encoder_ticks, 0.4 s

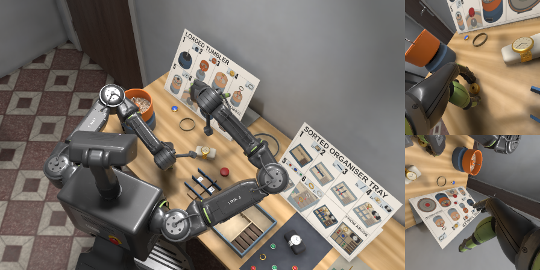R joints 114 43 -73 109 88 -74 -46, 497 -114 359, 82 -17 -55, -1 95 -31, 96, tips 15 -12 123, 21 106 124, 4 106 125, -13 107 122, -28 104 102. L joints 95 4 -108 118 66 -105 148, 367 9 15, 3 1 -100, -82 -57 -3, 40, tips 14 -19 124, 24 -74 125, 6 -75 125, -10 -40 66, -22 -39 59. Torso joints 319. Base. Camera -410 -533 1522, 51 26 -82, 44 -90 -1
3345,2542,1220,3285,3047,1206,1528,96,15,-12,123,21,106,124,4,106,125,-13,107,122,-28,104,102,3130,2099,818,3388,2793,854,3737,40,14,-19,124,24,-74,125,6,-75,125,-10,-40,66,-22,-39,59,319,0,0,2048

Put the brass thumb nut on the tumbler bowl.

3345,2541,1219,3284,3047,1206,1527,96,15,-12,123,21,106,124,4,106,125,-13,107,122,-28,104,102,3128,2097,813,3387,2790,854,3738,18,15,-30,124,23,-62,125,6,-63,125,-10,-40,67,-21,-39,59,319,0,0,2048
